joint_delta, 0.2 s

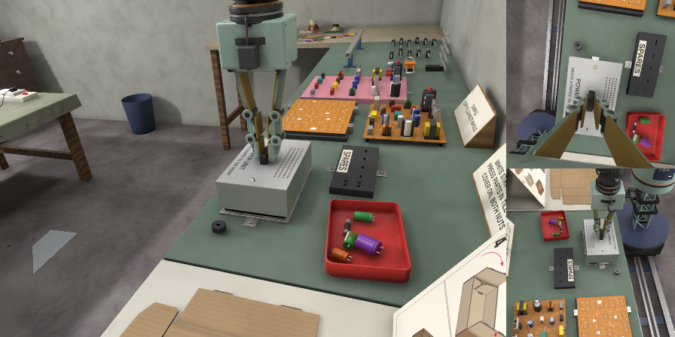R joints 37 45 109 0 27 -36, 619 -448 103, 0 0 -100, -2 -100 0, 15. Torso joints 160. Camera -7 -659 417, 82 32 -48, 32 -94 -9

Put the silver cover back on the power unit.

R500503501500494500492
